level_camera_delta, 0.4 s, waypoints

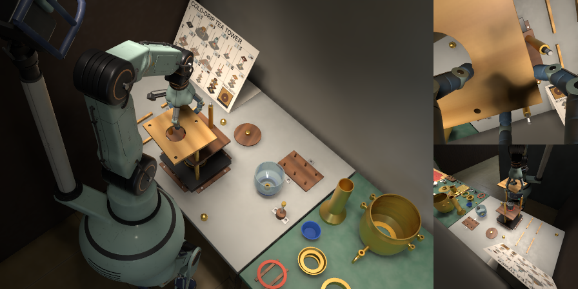R -107 1197 927, 0 100 1, 25 -1 97, 78, tips 0 -51 146, 40 22 146, -39 22 146. Base. Camera 2256, 0 83 56, 100 -1 0

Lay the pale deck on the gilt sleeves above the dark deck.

R526503561498495500485t500532492i475477491m529475487 B500500500
